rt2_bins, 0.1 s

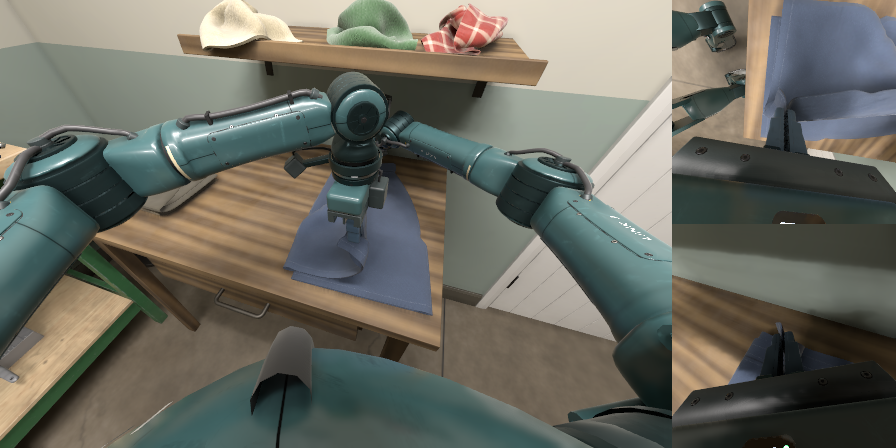R 781 -203 841, 80 11 -59, 14 -99 0, 5. L 389 -88 893, -3 -5 -100, 88 -47 0, 3. Base. Head -9 46. Camera 109 -12 1212, 69 -11 -72, -15 -99 0

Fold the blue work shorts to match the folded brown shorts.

0 126 126 125 127 129 127 255 124 122 125 132 125 126 254 128 128 128 128 128
